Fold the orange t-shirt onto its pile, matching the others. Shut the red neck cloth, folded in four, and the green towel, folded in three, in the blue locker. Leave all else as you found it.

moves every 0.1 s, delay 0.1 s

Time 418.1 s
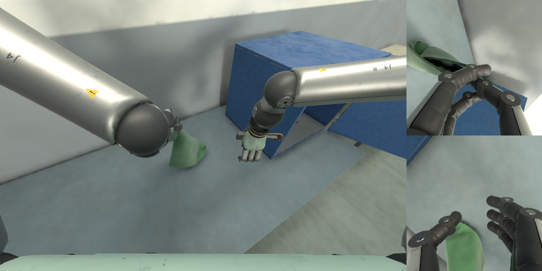C549 R546618331500598517500517402038t500471645i523527646m500527646r477528647e611522297 L475587341498558582498418558000t500502643i523514639m500489648r477512639e424498296 E500548

L500487512e488490487
L500483515499501500500e486488483
L501478518e484489482
L501474520499501500500e482495486
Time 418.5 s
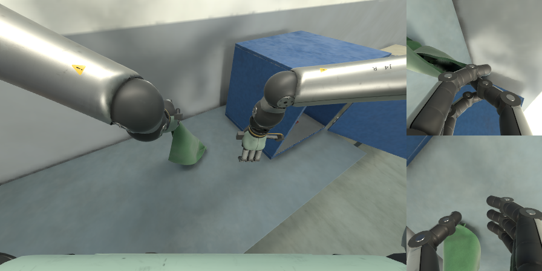C549 R546618331500598517500517402038t500471645i523527646m500527646r477528647e612522297 L475578350498559581499419559000t500502643i523514639m500489648r477512639e420492289 E500548

L501473520499502500500e481500490
L501472519
L501470517499501500500
L502469515499501500500
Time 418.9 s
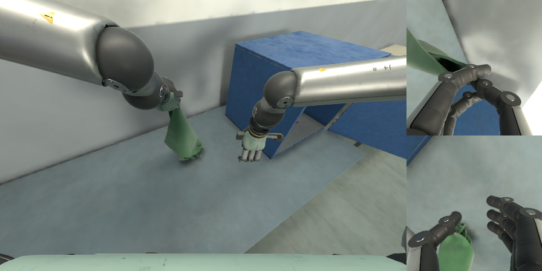C549 R546618331500598517500517402038t500471645i523527646m500527646r477528647e612522297 L476566358500560580500420560000t500502643i523514639m500489648r477512639e413492284 E500548

L502468513
L501467511499500500500
L501466510e500494491
L501466510499500500500e502493492
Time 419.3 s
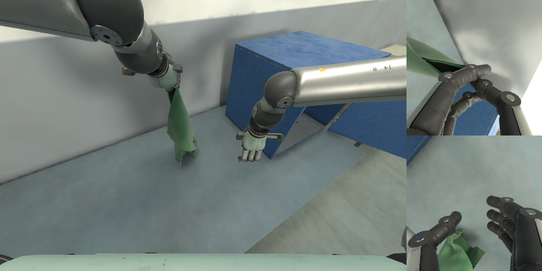C549 R546618331500598517500517402038t500471645i523527646m500527646r477528647e612522297 L477554363500561579500421561000t500502643i523514639m500489648r477512639e411489280 E500548

L501467509e503494494
L502466508499500500500e504494495
L502466506e506494494
L501467504499500500500m500524490e506493494
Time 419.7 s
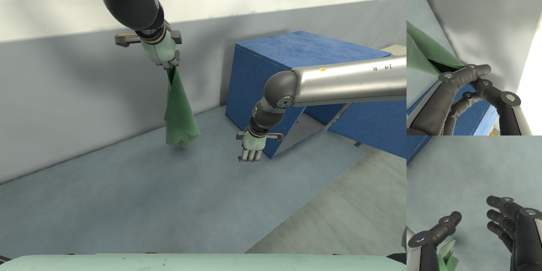C549 R546618331500598517500517402038t500471645i523527646m500527646r477528647e612521297 L477539367500563578500422563000t500502643i523514639m500489648r477512639e413486277 E500548

L500471502e506494495
L500476501499500500500e506495497
L500482500
L500489500
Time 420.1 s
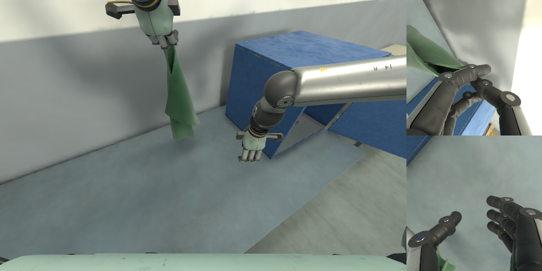C549 R546618331500598517500517402038t500471645i523527646m500527646r477528647e612522297 L478529369500564577500423564000t500502643i523514639m500489649r477512639e415484275 E500548

L500495499
hold
hold
hold
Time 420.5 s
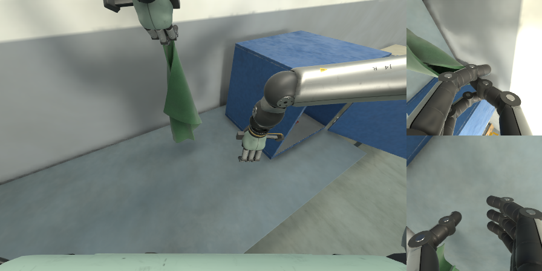C549 R546618331500598517500517402038t500471645i523527646m500527646r477528647e612522297 L478528369500564577500423564000t500502643i523514639m500489649r477512639e415483275 E500548

hold
hold
L500499498
hold
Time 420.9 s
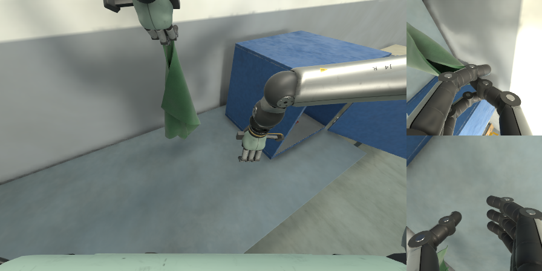C549 R546618331500598517500517402038t500471645i523527646m500527646r477528647e612522297 L478528369500564577500423564000t500502643i523514639m500489649r477512639e415483275 E500548

hold
hold
hold
L500499499
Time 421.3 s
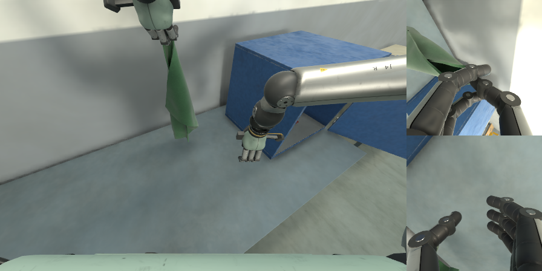C549 R546618331500598517500517402038t500471645i523527646m500527646r477528647e612522297 L478528369500564577500423564000t500502643i523514639m500489649r477512639e415483275 E500548

hold
hold
hold
hold
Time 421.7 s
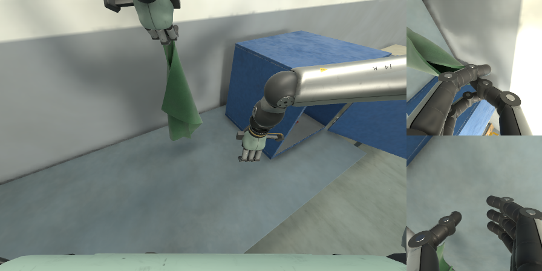C549 R546618331500598517500517402038t500471645i523527646m500527646r477528647e612522297 L478528369500564577500423564000t500502643i523514639m500489649r477512639e415483275 E500548

hold
hold
hold
hold
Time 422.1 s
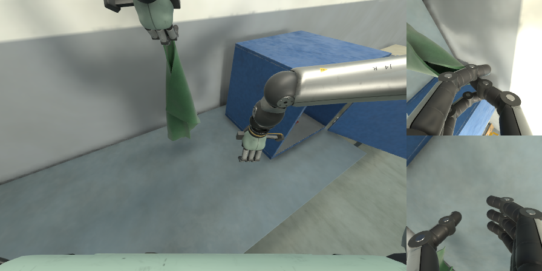C549 R546618331500598517500517402038t500471645i523527646m500527646r477528647e612522297 L478528369500564577500423564000t500502643i523514639m500489649r477512639e415483275 E500548

hold
hold
hold
hold
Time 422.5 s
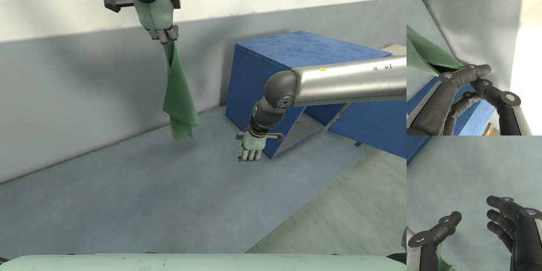C549 R546618331500598517500517402038t500471645i523527646m500527646r477528647e612522297 L478528369500564577500423564000t500502643i523514639m500489649r477512639e415483275 E500548

hold
hold
hold
hold
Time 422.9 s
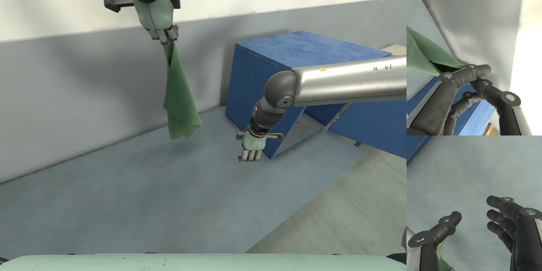C549 R546618331500598517500517402038t500471645i523527646m500527646r477528647e612522297 L478528369500564577500423564000t500502643i523514639m500489649r477512639e415483275 E500548

hold
hold
hold
hold
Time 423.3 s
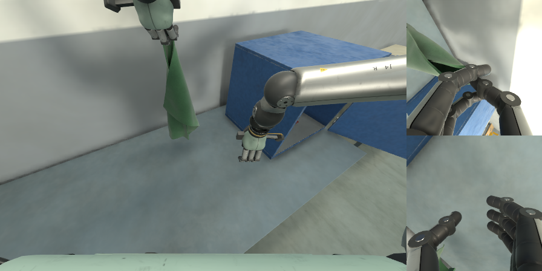C549 R546618331500598517500517402038t500471645i523527646m500527646r477528647e612522297 L478528369500564577500423564000t500502643i523514639m500489649r477512639e415483275 E500548

hold
hold
hold
hold
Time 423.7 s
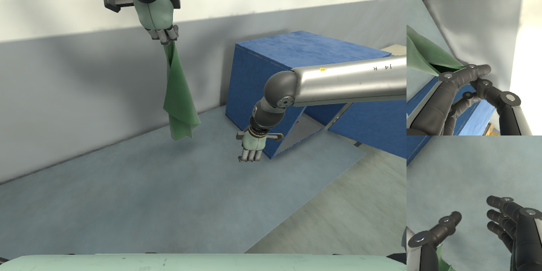C549 R546618331500598517500517402038t500471645i523527646m500527646r477528647e612522297 L478528369500564577500423564000t500502643i523514639m500489649r477512639e415483275 E500548

hold
hold
hold
hold
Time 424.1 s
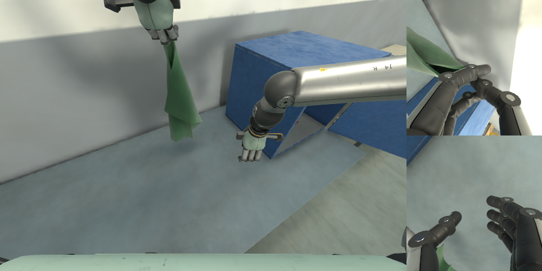C549 R546618331500598517500517402038t500471645i523527646m500527646r477528647e612522297 L478528369500564577500423564000t500502643i523514639m500489649r477512639e415483275 E500548

hold
hold
hold
hold
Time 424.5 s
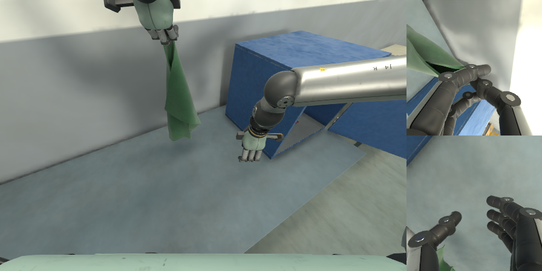C549 R546618331500598517500517402038t500471645i523527646m500527646r477528647e612522297 L478528369500564577500423564000t500502643i523514639m500489649r477512639e415483275 E500548

hold
hold
hold
hold
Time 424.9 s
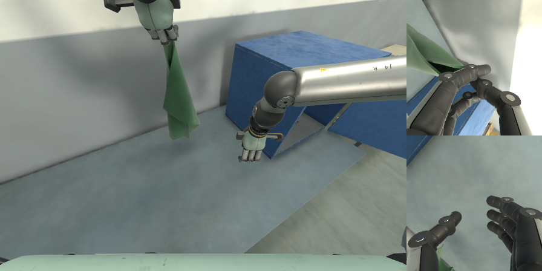C549 R546618331500598517500517402038t500471645i523527646m500527646r477528647e612522297 L478528369500564577500423564000t500502643i523514639m500489649r477512639e415483275 E500548

hold
hold
hold
hold
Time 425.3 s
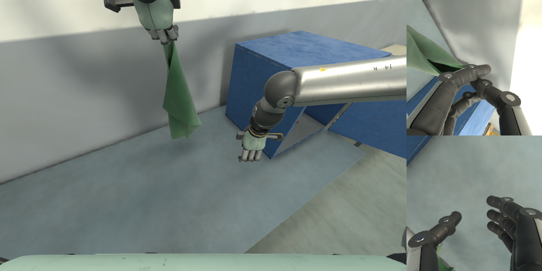C549 R546618331500598517500517402038t500471645i523527646m500527646r477528647e612522297 L478528369500564577500423564000t500502643i523514639m500489649r477512639e415483275 E500548

hold
hold
hold
B500500501
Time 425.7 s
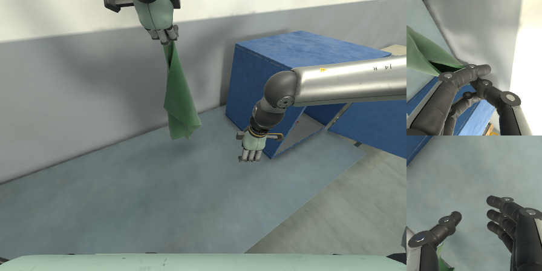C549 R546618331500598517500517402038t500471645i523527646m500527646r477528647e612522297 L478528369500564577500423564000t500502643i523514639m500489649r477512639e415483275 E500548

B496501508
B488504520
B480506535
B473508548
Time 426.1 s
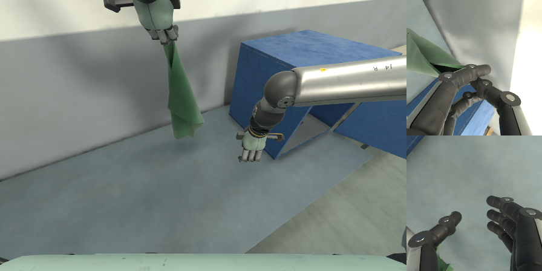C549 R546618330499599517500517401038t500471645i523527646m500527646r477528647e611521295 L478528368500564576500424564000t500502643i523514639m500489649r477512639e414483273 E500548

B466509559
B462510566
B459511571
B459511572
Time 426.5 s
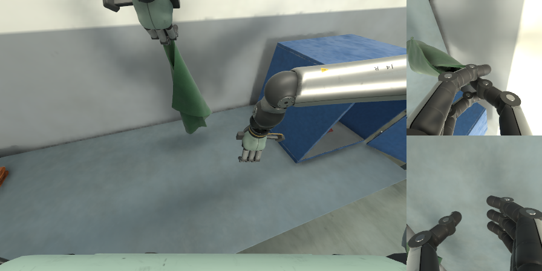C549 R546618331500598517500517402038t500471645i523527646m500527646r477528647e612521296 L478528368500564577500423564000t500502643i523514639m500489649r477512639e416483274 E500548

B460510570
B463509565
B468509558
B474507547
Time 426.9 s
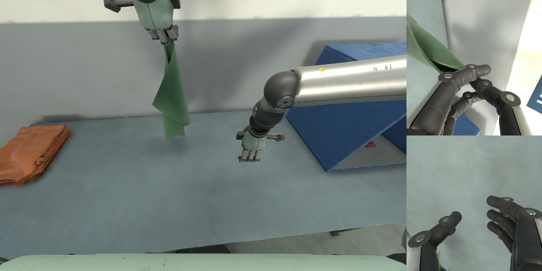C549 R547618332500598517500517402038t500471645i523527646m500527646r477528647e614522297 L478528369500564577500423564000t500502643i523514639m500489649r477512639e418483278 E500548

B481505534
B488504521
hold
hold
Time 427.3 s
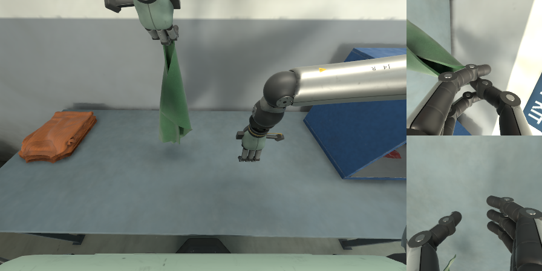C549 R547618332500598517500517402038t500471645i523527646m500527646r477528647e612522298 L478528369500564577500423564000t500502643i523514639m500489649r477512639e416484276 E500548

hold
hold
hold
L498497495500500500500
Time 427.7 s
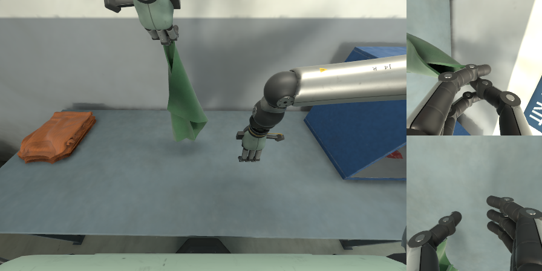C549 R546618331500598517500517402038t500471645i523527646m500527646r477528647e612522297 L478528369500564577500423564000t500502643i523514639m500489649r477512639e415483275 E500548

hold
hold
hold
L500499499
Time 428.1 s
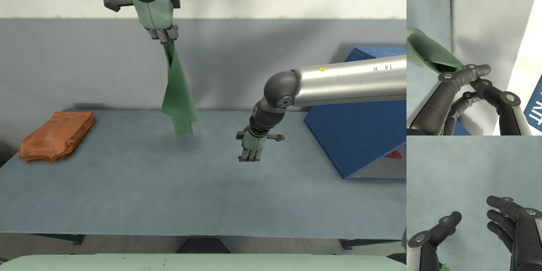C549 R546618331500598517500517402038t500471645i523527646m500527646r477528647e612522297 L478528369500564576500424564000t500502643i523514639m500488649r477512639e415483275 E500548

hold
hold
hold
hold
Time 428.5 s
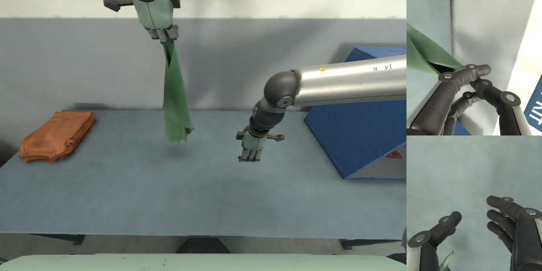C549 R546618331500598517500517402038t500471645i523527646m500527646r477528647e612522297 L478528369500564576500424564000t500502643i523514639m500489649r477512639e415483275 E500548

hold
hold
hold
hold
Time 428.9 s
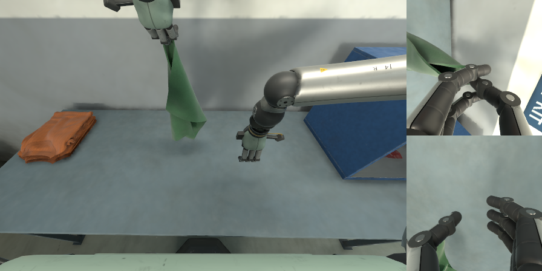C549 R546618331500598517500517402038t500471645i523527646m500527646r477528647e612522297 L478528369500564576500424564000t500502643i523514639m500489649r477512639e415483275 E500548

hold
hold
hold
hold
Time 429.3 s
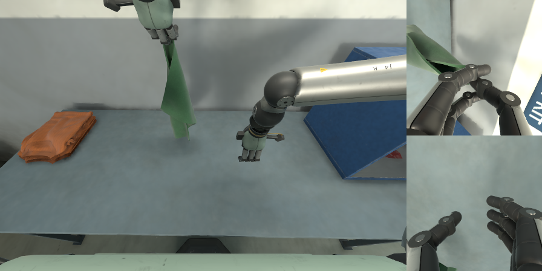C549 R546618331500598517500517402038t500471645i523527646m500527646r477528647e612522297 L478528369500564576500424564000t500502643i523514639m500489649r477512639e415483275 E500548

hold
hold
hold
hold
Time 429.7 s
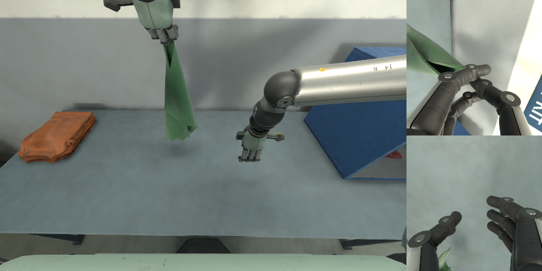C549 R546618331500598517500517402038t500471645i523527646m500527646r477528647e612522297 L478528369500564576500424564000t500502643i523514639m500489649r477512639e415483275 E500548

hold
hold
hold
hold
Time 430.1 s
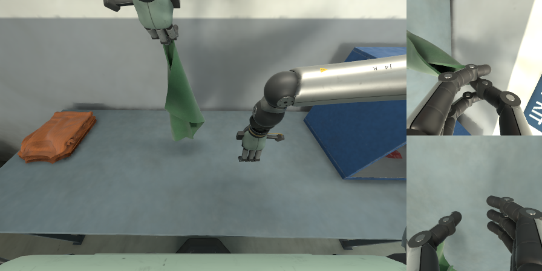C549 R546618331500598517500517402038t500471645i523527646m500527646r477528647e612522297 L478528369500564576500424564000t500502643i523514639m500489649r477512639e415483275 E500548

hold
hold
hold
hold
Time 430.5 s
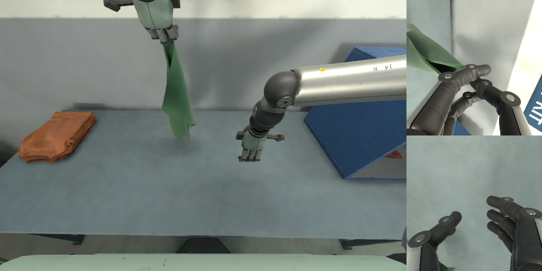C549 R546618331500598517500517402038t500471645i523527646m500527646r477528647e612522297 L478528369500564576500424564000t500502643i523514639m500489649r477512639e415483275 E500548

hold
hold
hold
hold
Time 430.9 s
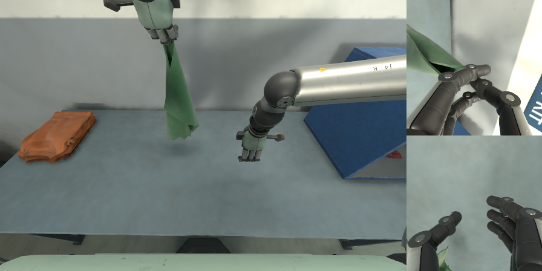C549 R546618331500598517500517402038t500471645i523527646m500527646r477528647e612522297 L478528369500564576500424564000t500502643i523514639m500489649r477512639e415483275 E500548

hold
hold
hold
hold
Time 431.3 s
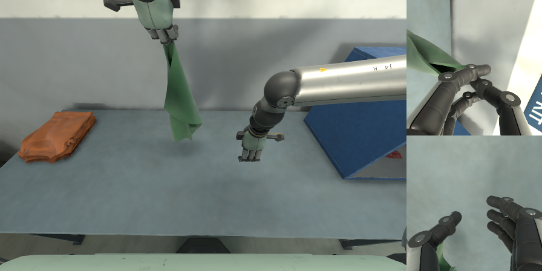C549 R546618331500598517500517402038t500471645i523527646m500527646r477528647e612522297 L478528369500564576500424564000t500502643i523514639m500489649r477512639e415483275 E500548

hold
hold
hold
hold
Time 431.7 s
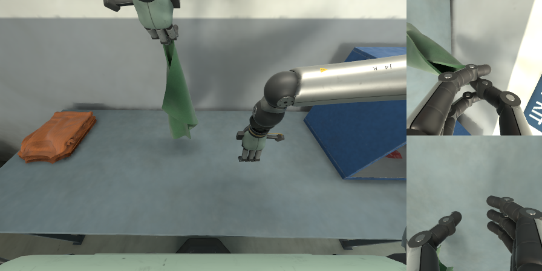C549 R546618331500598517500517402038t500471645i523527646m500527646r477528647e612522297 L478528369500564576500424564000t500502643i523514639m500489649r477512639e415483275 E500548

hold
hold
hold
hold
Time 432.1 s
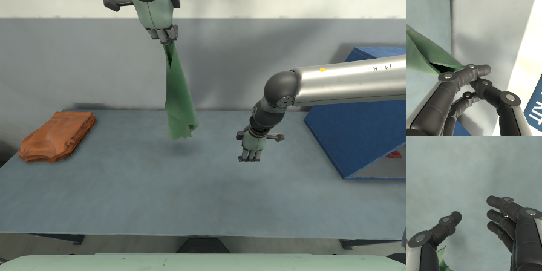C549 R546618331500598517500517402038t500471645i523527646m500527646r477528647e612522297 L478528369500564576500424564000t500502643i523514639m500489649r477512639e415483275 E500548

hold
hold
hold
hold
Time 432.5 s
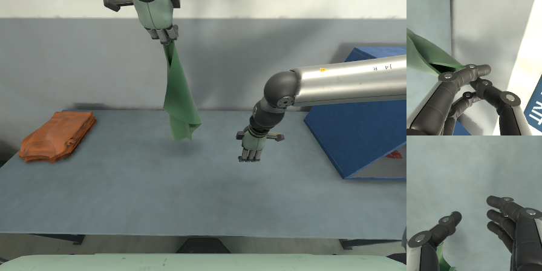C549 R546618331500598517500517402038t500471645i523527646m500527646r477528647e612522297 L478528369500564576500424564000t500502643i523514639m500489649r477512639e415483275 E500548

hold
hold
hold
hold
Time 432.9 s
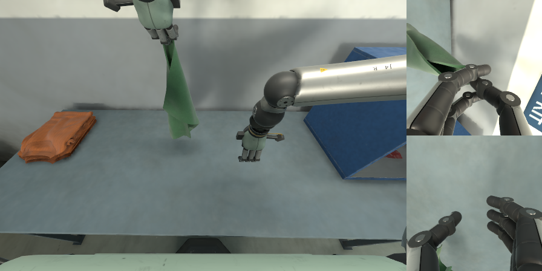C549 R546618331500598517500517402038t500471645i523527646m500527646r477528647e612522297 L478528369500564576500424564000t500502643i523514639m500489649r477512639e415483275 E500548

hold
hold
hold
hold
